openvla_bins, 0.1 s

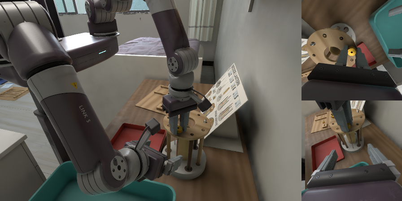R 31 146 476, 49 12 86, 82 27 -50, 94. L 90 90 557, 4 86 51, -91 24 -34, 27. Base. Camera 598, -4 -86 -52

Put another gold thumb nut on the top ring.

128 128 128 128 128 128 255 128 129 129 128 128 128 0 128 128 128
